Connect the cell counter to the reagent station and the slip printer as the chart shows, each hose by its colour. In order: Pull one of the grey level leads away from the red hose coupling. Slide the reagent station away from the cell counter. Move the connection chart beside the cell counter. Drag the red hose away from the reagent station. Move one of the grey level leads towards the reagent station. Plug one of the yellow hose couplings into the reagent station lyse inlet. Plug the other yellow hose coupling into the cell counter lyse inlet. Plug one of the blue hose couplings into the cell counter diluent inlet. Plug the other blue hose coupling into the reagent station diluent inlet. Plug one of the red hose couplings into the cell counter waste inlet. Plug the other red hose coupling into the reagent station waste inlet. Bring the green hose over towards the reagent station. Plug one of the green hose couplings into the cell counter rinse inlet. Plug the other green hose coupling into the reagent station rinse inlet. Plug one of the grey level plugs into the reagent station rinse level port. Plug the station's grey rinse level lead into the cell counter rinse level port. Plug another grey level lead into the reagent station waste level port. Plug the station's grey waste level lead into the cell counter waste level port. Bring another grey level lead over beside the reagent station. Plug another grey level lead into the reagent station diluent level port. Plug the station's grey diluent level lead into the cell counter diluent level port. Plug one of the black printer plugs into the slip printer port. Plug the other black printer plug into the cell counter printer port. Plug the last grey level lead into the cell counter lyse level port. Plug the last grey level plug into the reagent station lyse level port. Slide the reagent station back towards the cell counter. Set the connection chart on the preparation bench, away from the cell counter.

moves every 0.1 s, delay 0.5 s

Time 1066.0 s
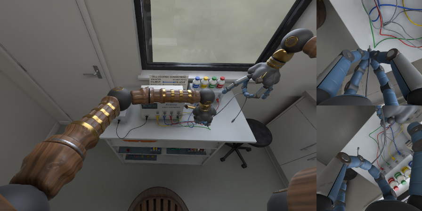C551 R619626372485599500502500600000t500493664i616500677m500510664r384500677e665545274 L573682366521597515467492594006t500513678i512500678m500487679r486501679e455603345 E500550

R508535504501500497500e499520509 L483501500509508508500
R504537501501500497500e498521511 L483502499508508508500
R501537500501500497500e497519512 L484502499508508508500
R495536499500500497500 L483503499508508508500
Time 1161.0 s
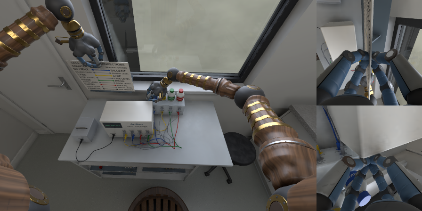C551 R483679412443582501443460572002t500490679i513500681m500511679r487500681e598600341 L415600404501596527430481569002t500511678i510499678m501489678r490501678e352564307 E500550

R499499483i490495494 Lt503477484
R498499480t500495503i489491493e503498499 Lt503477484
R497499478t500492504i487487492e502499499 Lt503477484
R497501478t500489505i486484491 Lt503477484
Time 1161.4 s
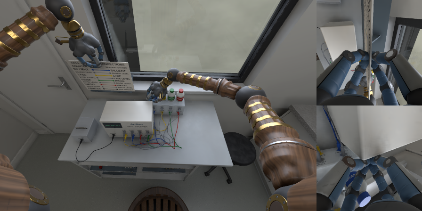C551 R483679411443582501443459572001t500491678i513502680m500512680r487501681e600600340 L415600404501596527430481569002t500511678i510499678m501489678r490501678e352564306 E500550

Lt503477484
Lt503477484
Lt503477484i460511464
Lt503477484
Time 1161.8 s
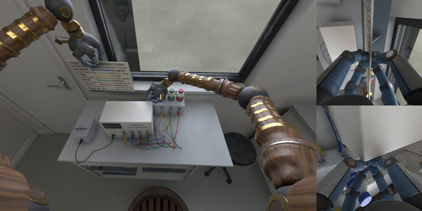C551 R483678407442582501443459572000t500493678i511504679m498513680r486502681e602598338 L415600403501596527430481569002t500511678i510499678m501489678r490501678e352564305 E500550

R497506487 Lt503477484
R497506489 Lt503477483m494542461
R497506492 Lt503477483
R497506493 Lt503477483
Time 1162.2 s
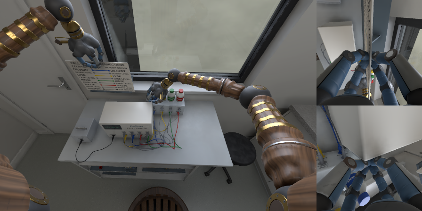C551 R483677407443582500443460572001t500493678i511503679m498513680r486501681e602599339 L415600403501596527430481569002t500511678i510499678m501489678r490501678e352564306 E500550

R497505494 Lt503477484
R497503495 Lt503477484
R498502495 Lt503477484
R498501496 Lt503477484
